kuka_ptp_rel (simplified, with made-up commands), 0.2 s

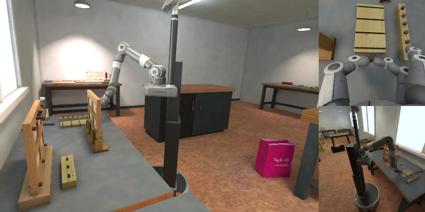R joints 21 55 14 119 -24 -30 84, 636 21 90, 55 28 -78, 50 -87 4, 7, tips 0 -17 158, 30 95 176, 0 13 160, -30 96 176. Torso joints 939. Base. Camera -64 1630 567, 6 -97 -22, -100 -7 5

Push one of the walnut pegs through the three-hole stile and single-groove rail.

PTP_REL {A1 2.12, A2 3.53, A3 1.27, A4 5.02, A5 5.92, A6 -15.79, A7 -1.36}
GRIP(0.0)
SET_torso({t1 1.2})
